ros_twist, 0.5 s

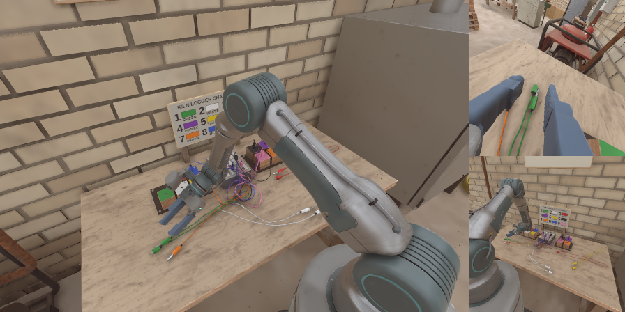R 557 306 95, -6 87 -49, 99 13 11, 42. Base. Camera 45 324 760, 66 -40 -64, -54 -84 -3

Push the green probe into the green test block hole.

twist: {linear: {x: -0.002, y: 0.033, z: -0.074}, angular: {x: 0.20, y: 0.02, z: -0.01}}
gripper: {position: 0.042}
cmd_vel: {linear: {x: 0.000, y: 0.000}, angular: {z: 0.000}}
